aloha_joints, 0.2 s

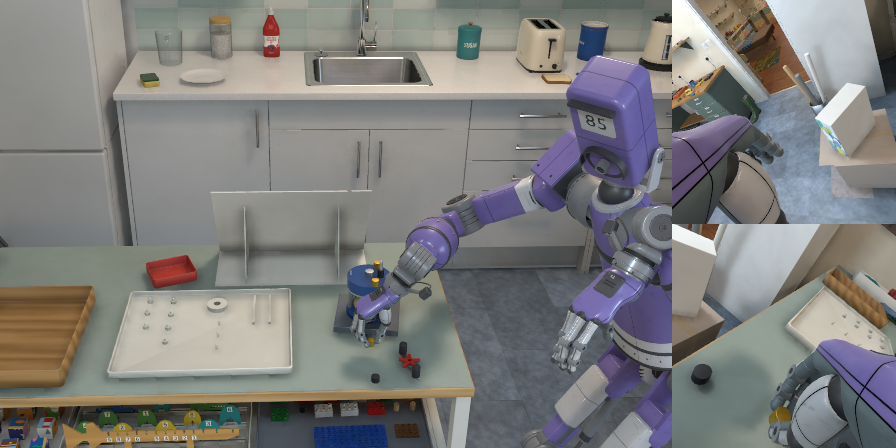R joints 68 44 -58 106 28 -73 57, 543 -170 45, -1 1 -100, 100 -5 -1, 9, tips 15 36 124, 24 60 125, 6 59 125, -10 43 55. L joints 48 86 24 127 84 -108 49, 362 385 397, 0 0 -100, -94 -34 0, 96, tips 15 12 123, 21 -106 124, 4 -106 125, -13 -107 122. Torso joints 436. Base. Camera 1018 1305 1169, -22 -86 -47, -97 24 2
[0.840, 1.506, 0.419, 2.210, 1.460, -1.884, 0.863, 1.00, 0.015, 0.012, 0.123, 0.021, -0.106, 0.124, 0.004, -0.106, 0.125, -0.013, -0.107, 0.122, 1.190, 0.763, -1.006, 1.849, 0.486, -1.280, 1.002, 0.09, 0.015, 0.036, 0.124, 0.024, 0.060, 0.125, 0.006, 0.059, 0.125, -0.010, 0.043, 0.055, 0.436, 0.000, 0.000, 0.000]

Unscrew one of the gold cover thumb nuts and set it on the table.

[0.840, 1.504, 0.420, 2.210, 1.460, -1.885, 0.863, 1.00, 0.015, 0.012, 0.123, 0.021, -0.106, 0.124, 0.004, -0.106, 0.125, -0.013, -0.107, 0.122, 1.156, 0.743, -1.022, 1.807, 0.428, -1.246, 1.031, 0.00, 0.016, 0.046, 0.120, 0.022, 0.055, 0.123, 0.006, 0.055, 0.123, -0.010, 0.043, 0.055, 0.436, 0.000, 0.000, 0.000]
